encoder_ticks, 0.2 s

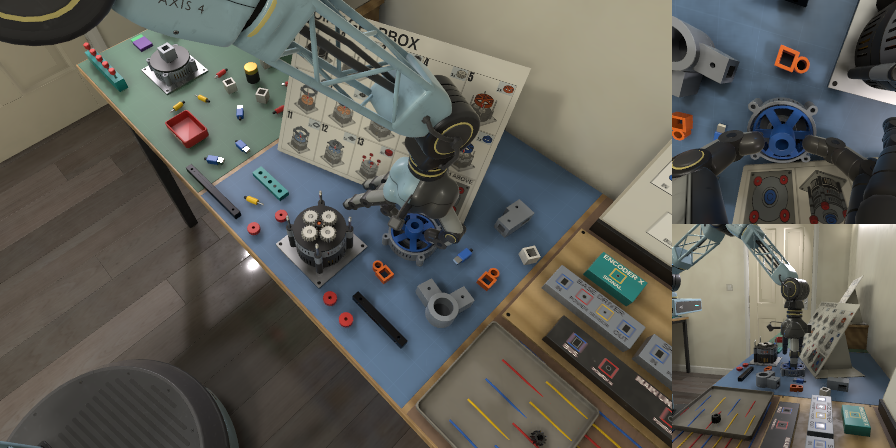R joints 24 56 -8 80 8 44 -124, 746 -388 37, -1 -2 -100, 1 100 -2, 45, tips 0 -36 158, 30 124 157, 0 33 160, -30 120 161. Torso joints 534. Camera 331 -525 746, 41 31 -86, 58 -82 -2
2322,2689,1955,2959,2138,2553,641,45,0,-36,158,30,124,157,0,33,160,-30,120,161,534

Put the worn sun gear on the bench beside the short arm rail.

2322,2676,1955,2960,2135,2564,643,45,0,-35,158,30,124,157,0,33,160,-30,125,157,534
